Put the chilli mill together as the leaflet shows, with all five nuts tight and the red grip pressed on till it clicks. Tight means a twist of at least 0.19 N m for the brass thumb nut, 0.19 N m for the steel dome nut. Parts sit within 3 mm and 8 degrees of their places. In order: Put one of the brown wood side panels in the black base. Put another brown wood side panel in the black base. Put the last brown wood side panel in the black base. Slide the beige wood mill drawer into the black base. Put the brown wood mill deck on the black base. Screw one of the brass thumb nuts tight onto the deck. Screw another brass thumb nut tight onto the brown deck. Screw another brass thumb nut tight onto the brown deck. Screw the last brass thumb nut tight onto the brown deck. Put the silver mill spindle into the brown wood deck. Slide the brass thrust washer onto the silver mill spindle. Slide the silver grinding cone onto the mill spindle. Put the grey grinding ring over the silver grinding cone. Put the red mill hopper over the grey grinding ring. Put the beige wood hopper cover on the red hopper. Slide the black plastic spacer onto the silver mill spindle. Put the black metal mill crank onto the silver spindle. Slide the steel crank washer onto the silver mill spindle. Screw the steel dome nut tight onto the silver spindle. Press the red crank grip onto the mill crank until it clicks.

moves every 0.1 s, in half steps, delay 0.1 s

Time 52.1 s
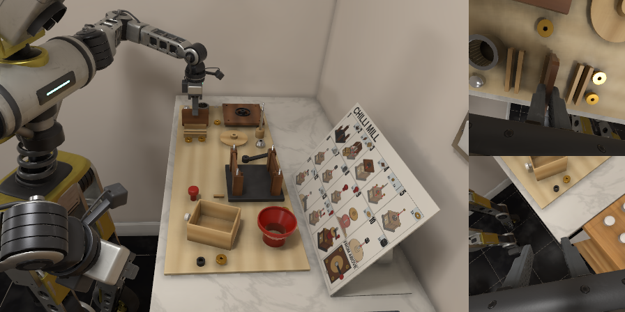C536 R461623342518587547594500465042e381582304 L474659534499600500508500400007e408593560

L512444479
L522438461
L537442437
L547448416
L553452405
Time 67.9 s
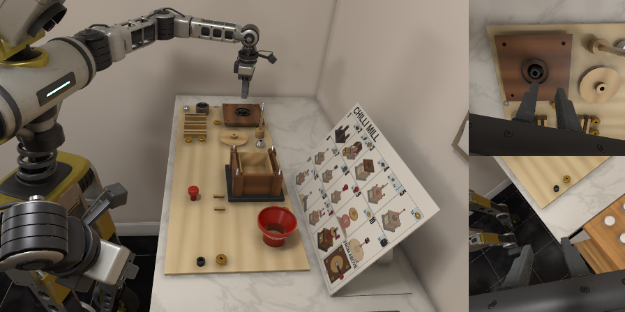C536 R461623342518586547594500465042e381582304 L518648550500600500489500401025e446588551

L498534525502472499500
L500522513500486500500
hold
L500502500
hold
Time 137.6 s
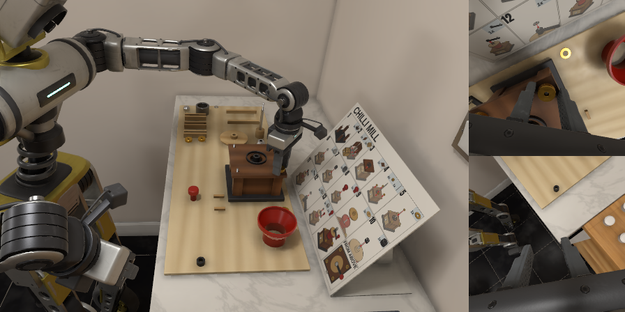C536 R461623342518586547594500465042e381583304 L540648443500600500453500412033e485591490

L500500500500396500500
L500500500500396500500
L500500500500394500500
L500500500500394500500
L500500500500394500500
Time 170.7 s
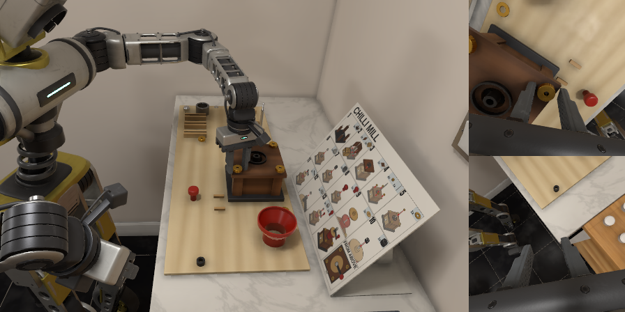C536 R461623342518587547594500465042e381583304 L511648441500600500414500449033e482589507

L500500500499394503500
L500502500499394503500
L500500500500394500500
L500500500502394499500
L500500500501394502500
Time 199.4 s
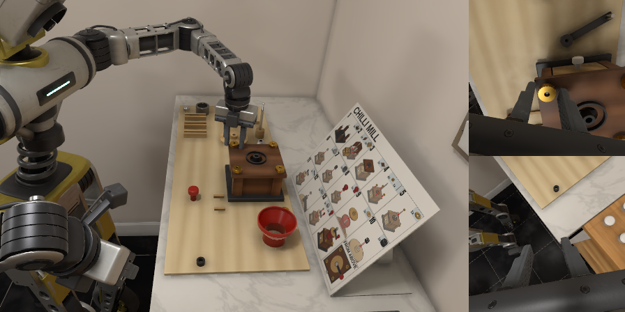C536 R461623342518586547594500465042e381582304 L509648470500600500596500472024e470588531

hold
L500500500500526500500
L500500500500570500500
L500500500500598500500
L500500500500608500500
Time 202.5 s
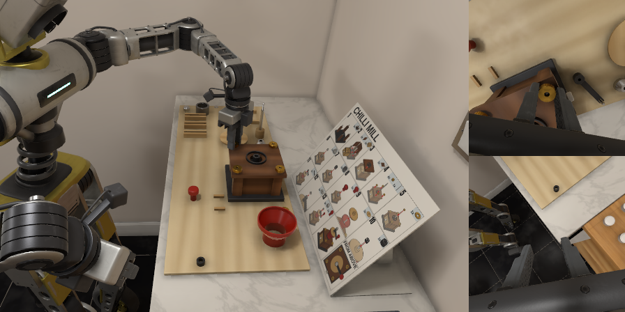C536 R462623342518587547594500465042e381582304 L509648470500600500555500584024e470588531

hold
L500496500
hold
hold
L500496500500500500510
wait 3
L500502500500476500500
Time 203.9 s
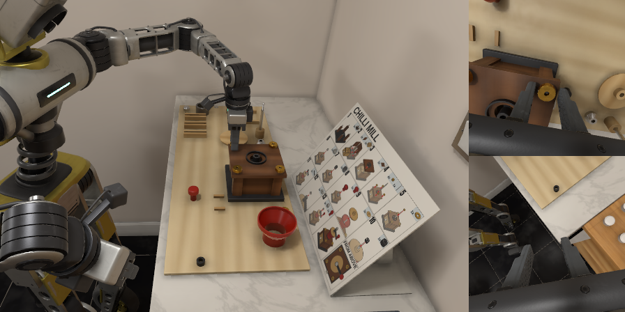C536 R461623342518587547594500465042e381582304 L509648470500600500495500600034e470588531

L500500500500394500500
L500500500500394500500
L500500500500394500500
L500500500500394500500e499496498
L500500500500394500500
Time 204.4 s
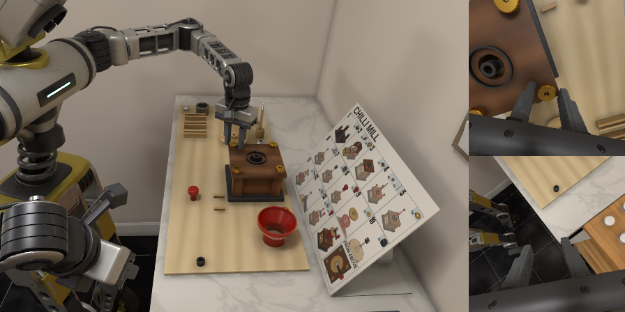C536 R461623342518587547594500465042e381582304 L509648470500600500408500540034e470588531

L500500500499394498500
L500500500500394500500
L500500500500394500500
L500500500500396500500e502498499
Re497504499 L500500500500396500500
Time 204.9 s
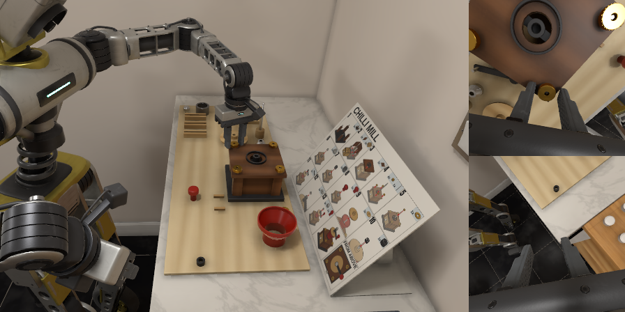C536 R461623342518587547594500465042e381582304 L509648470500600500412500452034e470588531

L500500500500394500500
L500500500500394500500e501498502
L500500500500394500500
L500500500500394500500
L500500500500394500500
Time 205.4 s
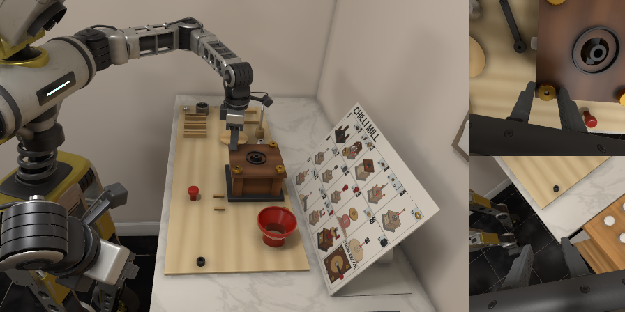C536 R461623342518587547594500465042e381582304 L509648470500600500503500400034e470588531

Re498500501 L500500500500394500500e500496500
L500500500500394500500
L500500500500394500500
L500500500500418500500
L500500500500460500500
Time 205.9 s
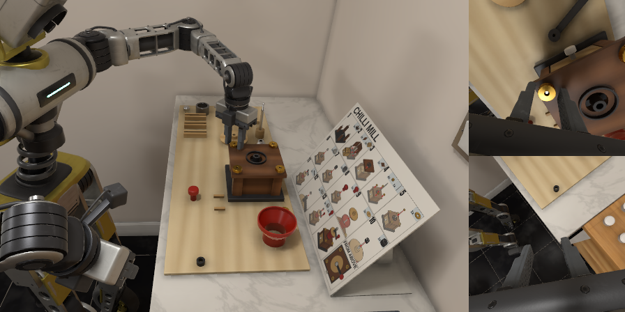C536 R461623342518586547594500465042e381582304 L509648470500600500585500447034e470588531

hold
hold
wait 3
L500502500
hold
hold
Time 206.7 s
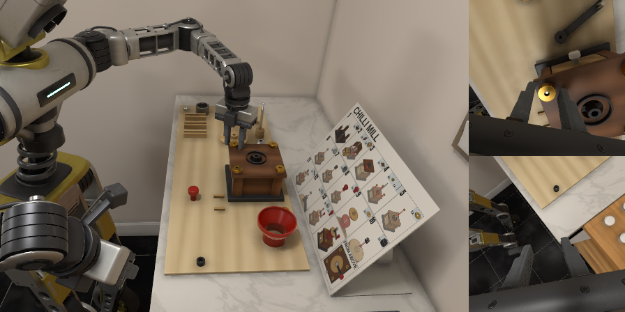C536 R461623342518587547594500465042e381582304 L509648470500600500590500456034e470588531

hold
L500500500500500500478
hold
hold
hold
L500500500500524500500
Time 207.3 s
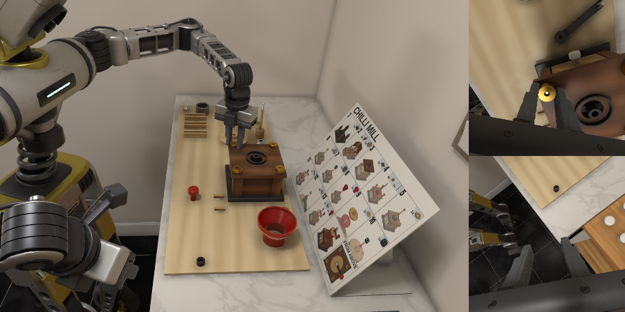C536 R461623342518587547594500465042e381582304 L509648470500600500590500456023e470588531

L500500500500564500500
L500500500500592500500e502496499
Re502506499 L500500500500602500500
L500500500502604499500
L500500500502602499500
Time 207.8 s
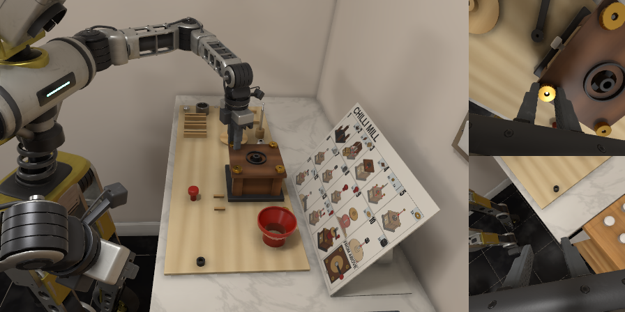C536 R461623342518587547594500465042e381582304 L509648470500600500539500408023e470588531

L500500500500602500500e502496499
L500500500500604500500
L500500500500604500500
L500500500500602500500
L500500500500602500500
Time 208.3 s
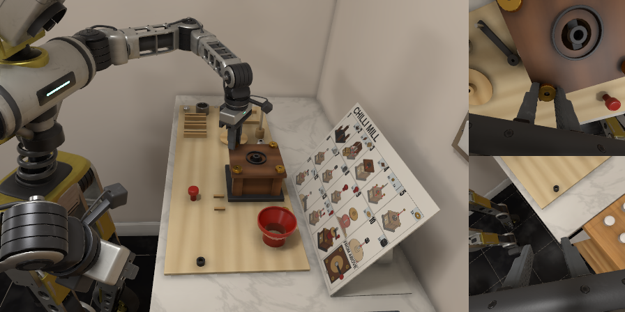C536 R461623342518587547594500465042e381582304 L509648470500600500445500416023e470588531

L500500500502602499500e504496498
L500500500502604499500
L500500500500604500500
L500500500500602500500
L500500500500602500500
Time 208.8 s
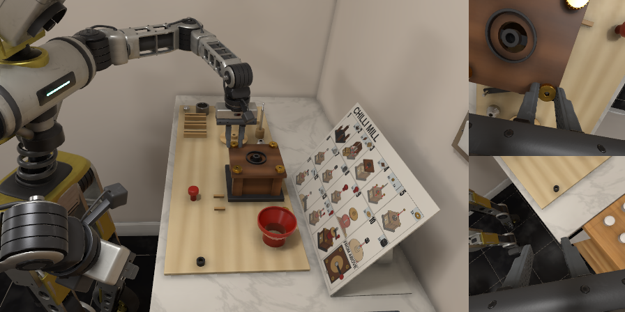C536 R461623342518587547594500465042e381582304 L509648470500600500401500489023e470588531

L500500500500602500500e504496498
L500498500500604500500
L500498500502604499500
L500498500502602499500
L500498500500602500500
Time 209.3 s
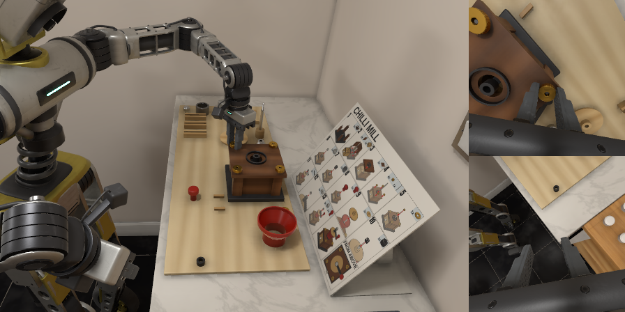C536 R462623342518587547594500465042e381582304 L509648470500600500443500582023e470588531

L500498500501604502500
Re498500501 L500498500500604500500e501494497
L499500498500604500500
L500500500500582500500
L500500500500540500500
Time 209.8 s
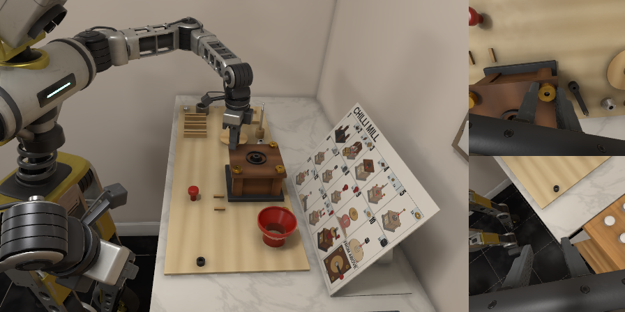C536 R461623342518586547594500465042e381582304 L509648470500600500526500597024e470588531

hold
hold
L500500500500516500500
L500500500500528500500
L500500500500520500500
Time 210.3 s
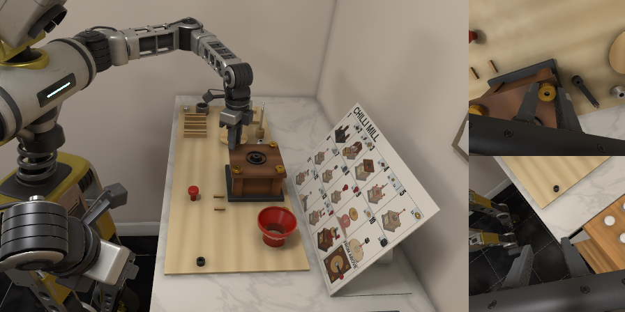C536 R461623342518586547594500465042e381582304 L509648470500600500549500587024e470588531

hold
hold
L500500500500502500513
hold
hold
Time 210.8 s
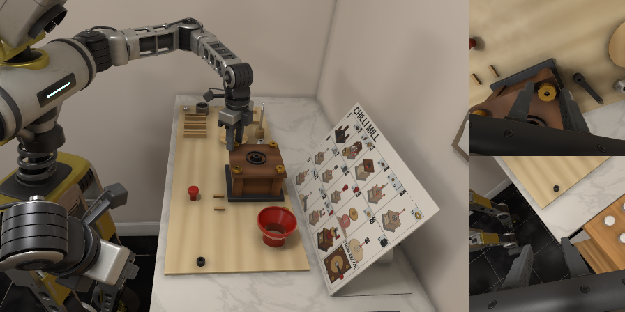C536 R461623342518587547594500465042e381582304 L509648470500600500554500584037e470588531

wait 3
L500490500500498500500
L501478502500496500500
L503466507500488500500
L505462515500476500500
L510468526500460500500
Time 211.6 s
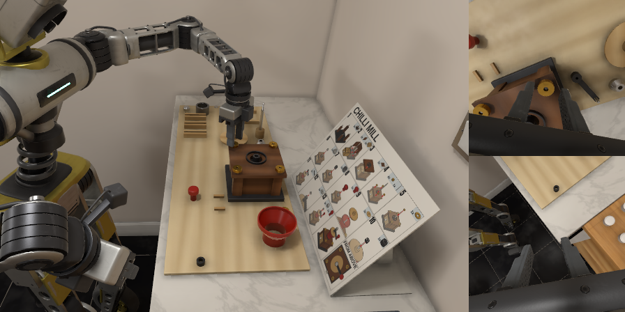C536 R461623342518586547594500465042e381582304 L509644470500600500550500586037e470587531

L515474533500446500500
L518482540501436502500
L520490544500430500500e485488516
L521494545500428500500e485490516
L521494545500430500500
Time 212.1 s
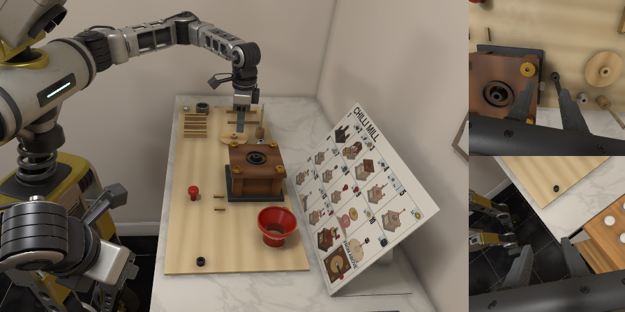C536 R462623342518586547594500465042e381582304 L513638480500600500500500600037e467584535

L520494544500430500500
L518494544502428499500
L518492544502428499500
L521492545500428500500
L521494545500428500500
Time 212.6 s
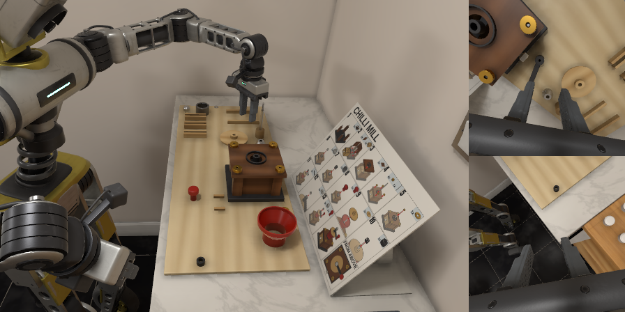C536 R461623342518586547594500465042e381582304 L519636492500600500437500577037e464584538

L521494545500428500500
L521492545500428500500
L518492544500428500500
L518494544502430499500
L521494545502430499500e498492501
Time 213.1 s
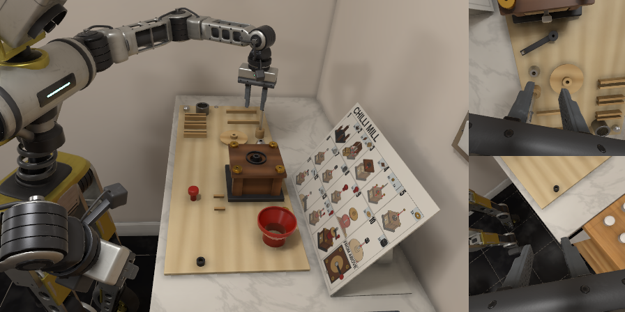C536 R461623342518586547594500465042e381582304 L524634505500600500402500519037e462585540

L520496544500428500500e496494502
L520496544499428498500e500496500
L520500544500430500500
L519502542500432500500
L517508536502442499500
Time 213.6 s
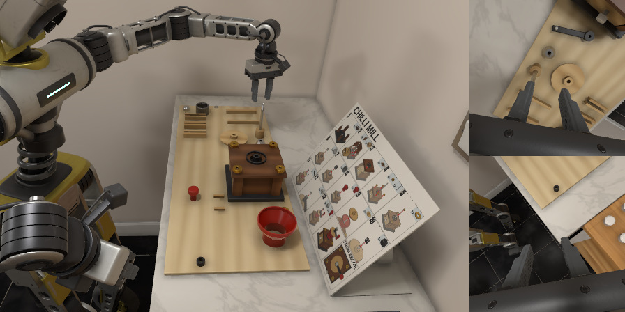C536 R461623342518587547594500465042e381582304 L530633517500600500412499453037e462584540

L513512527502456499500
L508512516500474500500
L504510509500486500500
L502506504
hold
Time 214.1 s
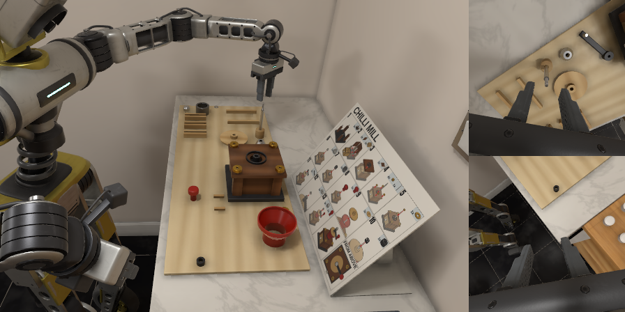C536 R461623342518586547594500465042e381582304 L533635524500600500435500424037e463584539

hold
L499508498
L499516498
L500530500
L498542501
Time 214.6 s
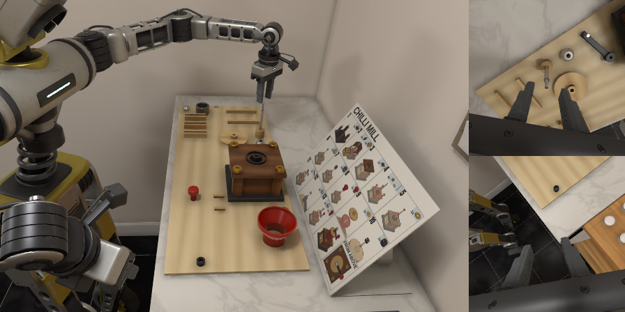C536 R461623342518586547594500465042e381582304 L533637523500600500435500424037e463585539

L498550501
L500550500
L500546500
L500540500
L500526500501500497500
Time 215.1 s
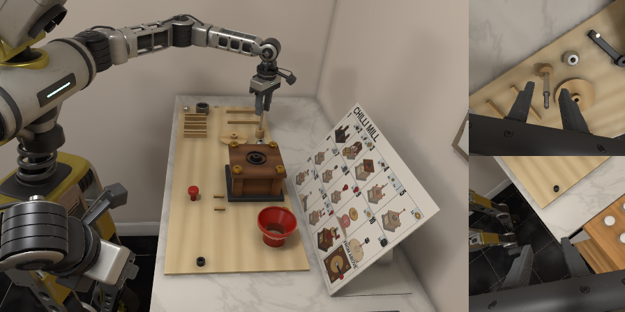C536 R461623342518587547594500465042e381582304 L533650524499600500435500424037e463589539

L500512500
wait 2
L500500500
hold
L500500500498500501463
hold
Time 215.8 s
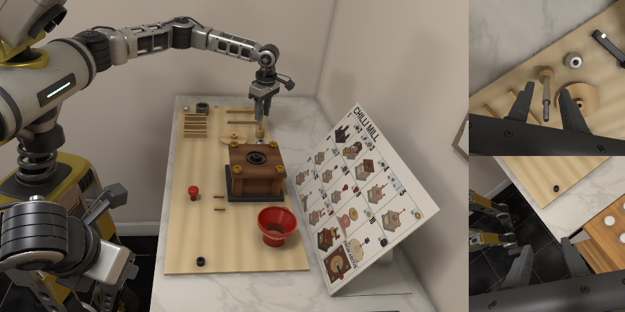C536 R461623342518587547594500465042e381582304 L533654524501600500435501424037e463590539

L500500500500500500500
hold
hold
hold
L500494500
L500486500
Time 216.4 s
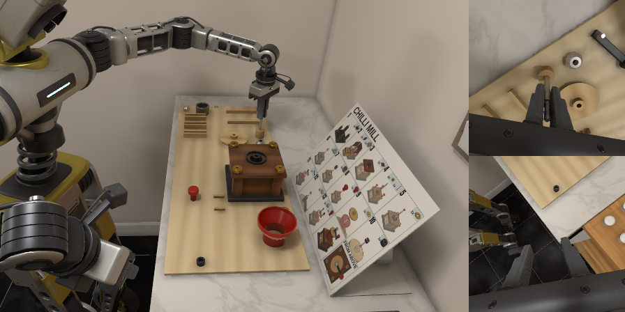C536 R461623342518586547594500465042e381582304 L533654524500600500435500424009e463590539

L500474500
L500464500
L500446496
L499432489
L496424473e506474495
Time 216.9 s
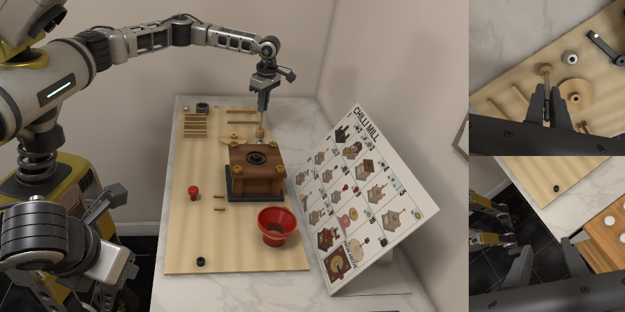C536 R462623342518587547594500465042e381582304 L533645523500600500435500424009e462588540

L493426452e507468490
L492432425e516470482
L489438406e523478474
L487442396
L485446392
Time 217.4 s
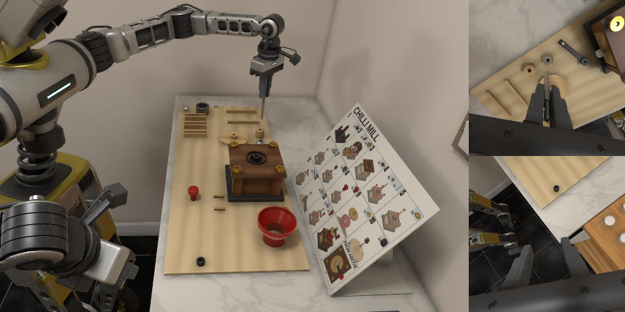C536 R461623342518587547594500465042e381582304 L531628510501600500435501424009e465581536

L486454390500500500500
L486464385
L486478383
L486490385500500500500
L488508398
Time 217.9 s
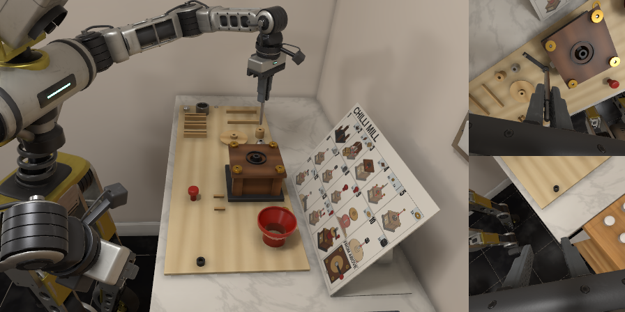C536 R462623342518587547594500465042e381582304 L527615477501600501435501424009e474575523

L490524416
L492534444
L496534469
L499528487
L499518498
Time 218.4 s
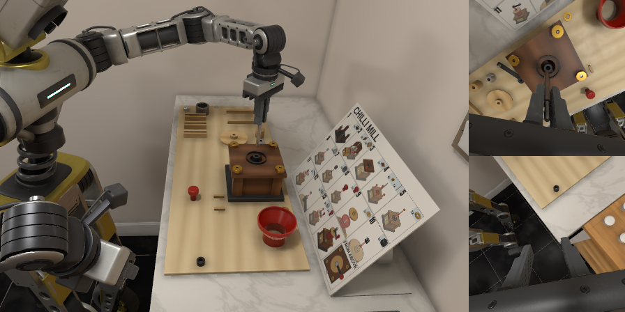C536 R461623342518587547594500465042e381582304 L524621457500600501435501424009e480577512

L500508500
hold
hold
hold
L501502502
L501506502
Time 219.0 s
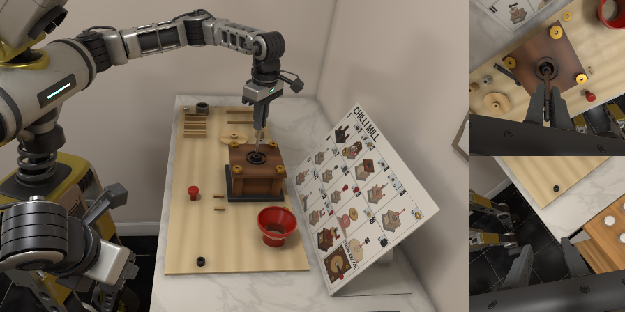C536 R461623342518587547594500465042e381582304 L524623456500600501435501424009e480578512

L501512502
L500514500
L500516500
L501518502
L501520502
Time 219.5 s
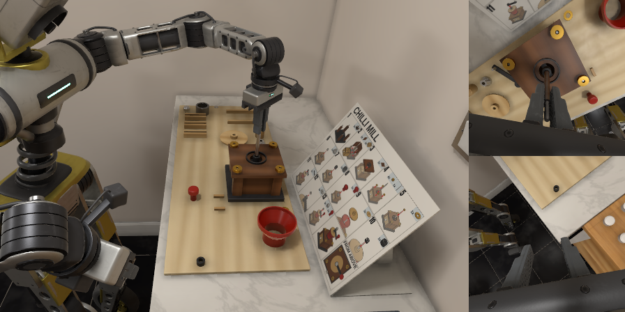C536 R461623342518587547594500465042e381582304 L524627456500600501435501424009e480579512

L500518500
L500514500
L500510500
hold
hold
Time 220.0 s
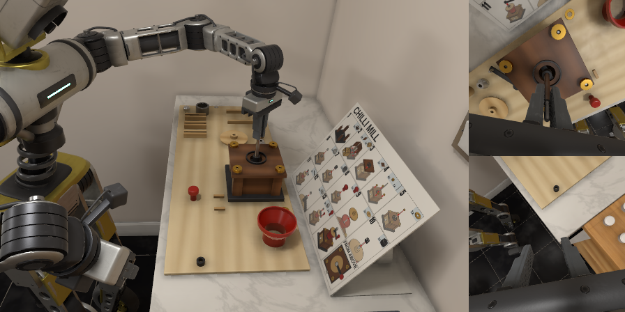C536 R461623342518586547594500465042e381582304 L524631457500600501435501424009e480581513

hold
L500500500500500500538
hold
hold
hold
hold
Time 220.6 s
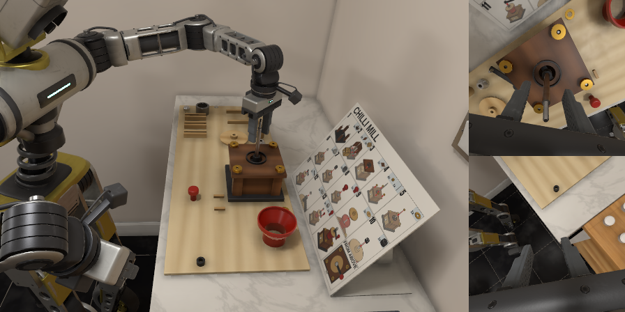C536 R461623342518587547594500465042e381582304 L524631457500600501435501424047e480581513

hold
hold
hold
L500492500500500500505
L500480500e499482498
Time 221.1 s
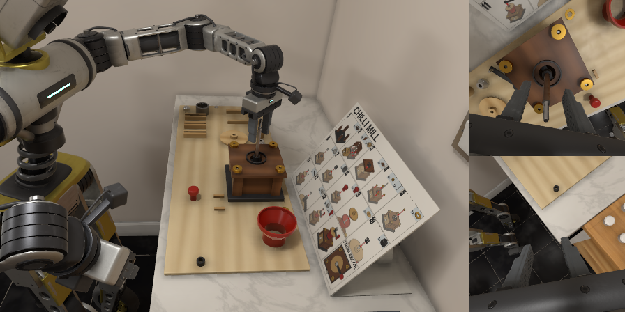C536 R461623342518587547594500465042e381582304 L524631457500600501435501424047e480581513

L499460498e498474496
L500444500
L501436502499502498500
L500436504496506495500
L501452513490514489500
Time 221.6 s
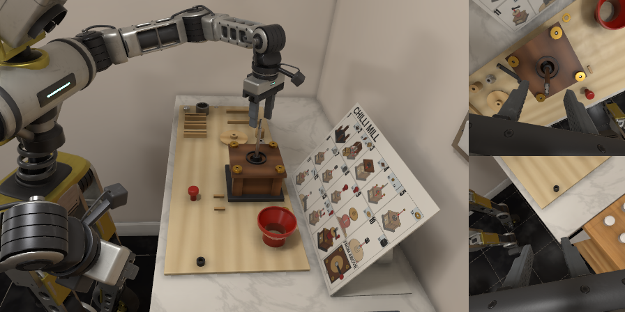C536 R462623342518586547594500465042e381582304 L524618457502600500434501425052e479575512

L503472521483522482500
L504500529472530478500
L503524536467538476500
L501536535467538476500
L500538529469532481500
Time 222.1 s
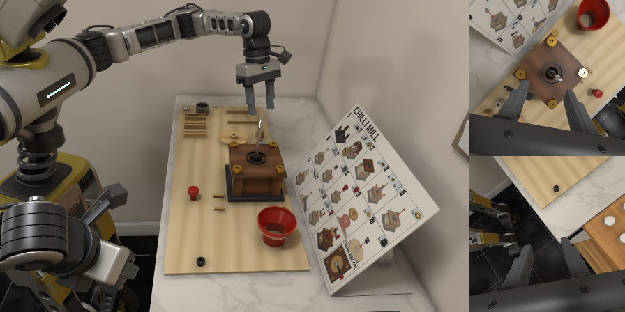C536 R461623342518586547594500465042e381582304 L525615463516596478419500442052e471579528

L500534520477522489500
L501526511486514493500
L500512504492508497500
hold
L501500502
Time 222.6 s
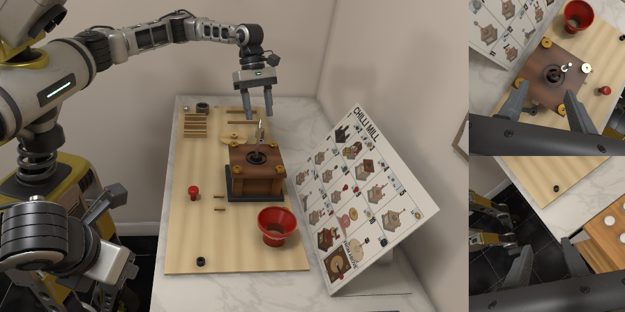C536 R461623342518586547594500465042e381582304 L525623468519588457409500459052e462586540

hold
hold
B500500505
B500500514
B500500524
R501500502 B500500534
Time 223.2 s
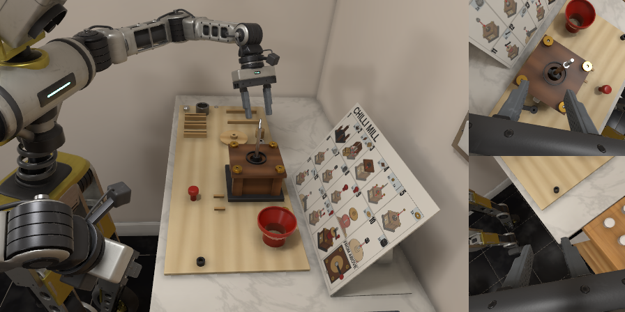C536 R462623343517586547594500466042e383582304 L525623469520588457409500458052e460586541

L499500503 B500500543
R501500502 B500500550
B500500557
B500500564
B500500570
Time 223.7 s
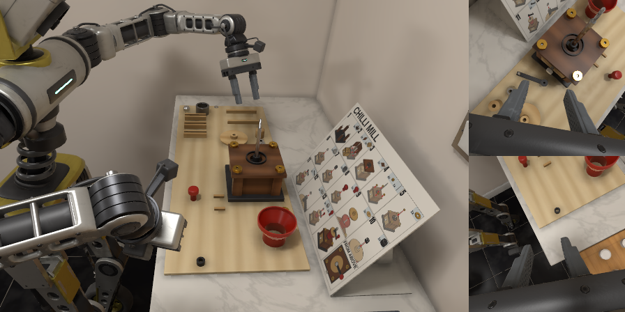C536 R478623359509586549599500483042e406582306 L516623494527588462418500442052e441586553

R501500502 L499500503 B500500574
L499500503500498500500 B500500577
B500500579
B500500579
B500500578
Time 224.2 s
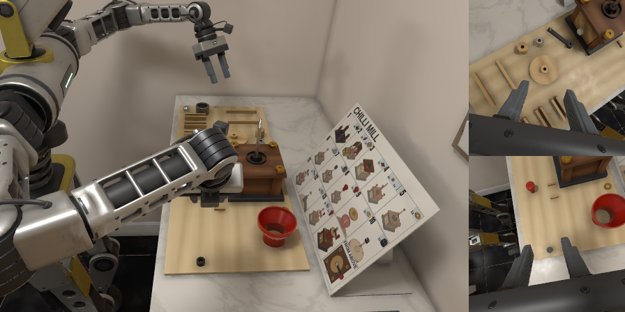C536 R494623385496587550600500509042e442582317 L497623526536588470436500423052e405586564

B500500576
B500500573
B500500568
B500500563
B500500556
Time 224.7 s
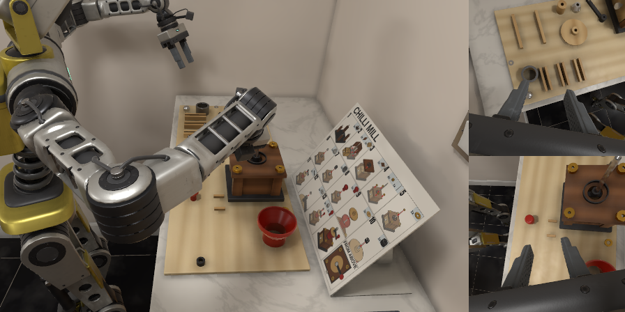C536 R504623419481587547593500537042e473582339 L466623555544588482461500408052e367586565

L502500499 B500500549
R501500497 B500500540
L502500499 B500500531
B500500522
L502500499 B500500512
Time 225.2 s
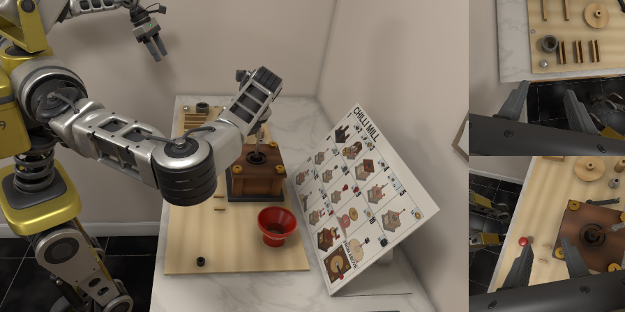C536 R505623443473587542584500555042e488582355 L440623569546588491480500402052e345586560

R501500497 L504500498500502500500
hold
hold
L498500501
hold
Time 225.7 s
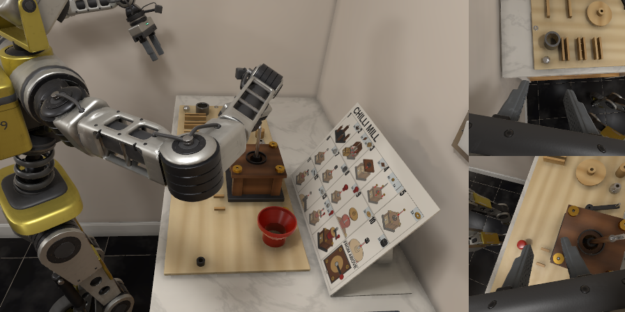C536 R505623445472587541583500556042e490582357 L438623569546588491482500402052e343586559

hold
hold
R512506497
R525512493
R545524483
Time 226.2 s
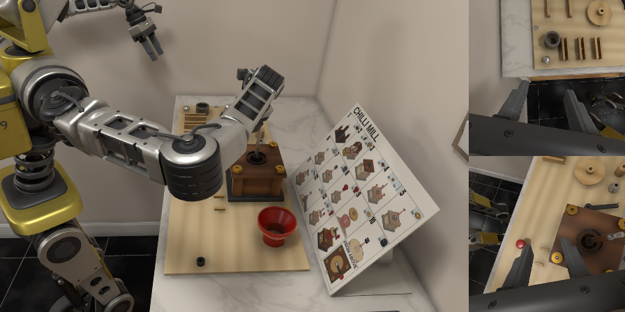C536 R506624445472586542583500556042e490582357 L438623570546588491482500402052e343586559

R565534479
R582542473
R594548470
R596552469
R591556469
